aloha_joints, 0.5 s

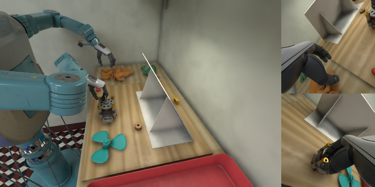R joints 83 3 -100 112 41 -105 119, 389 34 113, 0 0 -100, 98 -20 0, 13, tips 16 31 125, 24 59 125, 6 59 126. L joints 100 84 -105 128 65 -47 30, 429 311 167, 0 0 -100, -92 39 0, 53, tips 15 -13 124, 24 -80 125, 6 -81 125. Torso joints 317. Base. Camera 482 -544 547, 16 79 -60, 98 -20 1
[1.750, 1.460, -1.840, 2.227, 1.141, -0.812, 0.522, 0.55, 0.015, -0.013, 0.124, 0.024, -0.080, 0.125, 0.006, -0.081, 0.125, 1.443, 0.057, -1.739, 1.951, 0.720, -1.828, 2.072, 0.14, 0.016, 0.031, 0.125, 0.024, 0.059, 0.125, 0.006, 0.059, 0.126, 0.317, 0.000, 0.000, 0.000]

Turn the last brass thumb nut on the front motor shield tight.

[1.752, 1.461, -1.838, 2.228, 1.143, -0.814, 0.521, 0.55, 0.015, -0.013, 0.124, 0.024, -0.081, 0.125, 0.006, -0.080, 0.125, 1.617, 0.335, -1.887, 2.094, 0.693, -1.068, 1.322, 0.22, 0.015, 0.029, 0.124, 0.024, 0.064, 0.125, 0.006, 0.064, 0.126, 0.316, 0.000, 0.000, 0.000]
